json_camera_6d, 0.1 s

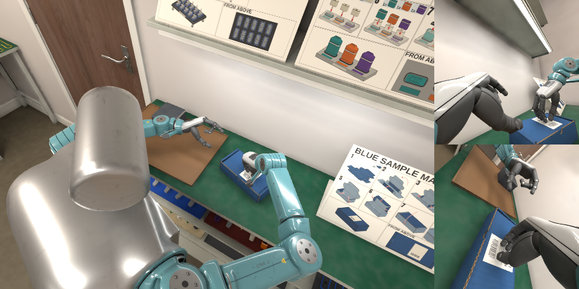R 131 107 1031, 10 58 81, -45 -70 56, 13, tips 15 33 124, 21 61 125, 4 61 125. L -10 -27 1051, 77 64 3, -63 75 19, 41, tips 15 -8 125, 15 -85 126, 6 -43 74. Base. Camera 1741, 3 -66 -75
{"right": {"position": [0.131, 0.107, 1.031], "rotation": [-0.889, 0.416, -0.192, -0.447, -0.697, 0.560], "gripper": 0.013, "thumb": [0.015, 0.033, 0.124], "index": [0.021, 0.061, 0.125], "middle": [0.004, 0.061, 0.125]}, "left": {"position": [-0.010, -0.027, 1.051], "rotation": [-0.098, 0.162, -0.982, -0.634, 0.750, 0.188], "gripper": 0.041, "thumb": [0.015, -0.008, 0.125], "index": [0.015, -0.085, 0.126], "middle": [0.006, -0.043, 0.074]}, "base": [0.000, 0.000, 0.000]}

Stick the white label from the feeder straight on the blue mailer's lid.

{"right": {"position": [0.132, 0.104, 1.026], "rotation": [-0.889, 0.414, -0.197, -0.448, -0.696, 0.562], "gripper": 0.013, "thumb": [0.016, 0.033, 0.125], "index": [0.021, 0.061, 0.125], "middle": [0.004, 0.062, 0.125]}, "left": {"position": [-0.009, -0.027, 1.052], "rotation": [-0.097, 0.161, -0.982, -0.635, 0.750, 0.186], "gripper": 0.041, "thumb": [0.015, -0.009, 0.125], "index": [0.015, -0.085, 0.125], "middle": [0.006, -0.043, 0.074]}, "base": [0.000, 0.000, 0.000]}
